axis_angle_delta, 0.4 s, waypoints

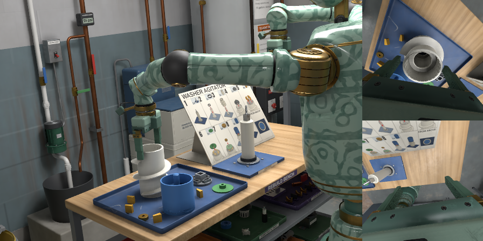R 426 -331 318, 0 0 -100, 0 -100 0, 110. L 581 282 153, 0 0 -100, 23 -97 0, 108. Base. Camera -400 1300 613, 62 -75 -25, -78 -62 -8

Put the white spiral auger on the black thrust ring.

right position: 0.0 0.0 0.0
left position: 0.0 0.1 -0.1; rotation: 0.21 -0.98 0.04 0.5; gripper: 6.8
base: 0.0 0.0 0.0
